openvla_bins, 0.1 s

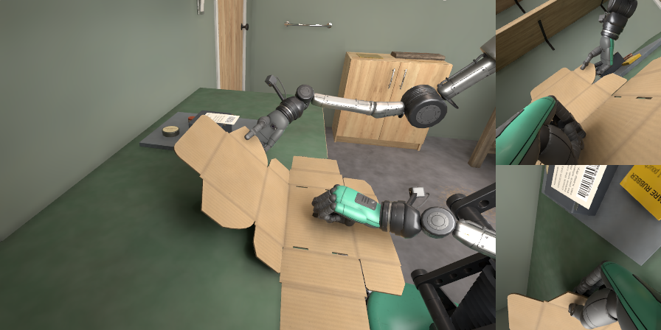R -4 -68 728, -51 40 -76, -51 57 64, 0, tips 15 36 124, 21 49 125, 4 52 125, -13 53 123, -28 55 110. L 158 113 628, -57 49 66, 66 75 1, 0, tips 21 -44 80, 17 -49 125, 6 -43 74, -10 -40 66, -22 -39 60. Base. Camera 425, 2 -86 -51

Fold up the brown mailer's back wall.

139 122 122 136 114 143 1 128 128 128 128 128 128 128 128 128 128 128 128 128 128 128 128 128 128 128 128 128 0 128 128 128 129 129 127 128 128 128 128 128 128 128 128 128 128 128 128
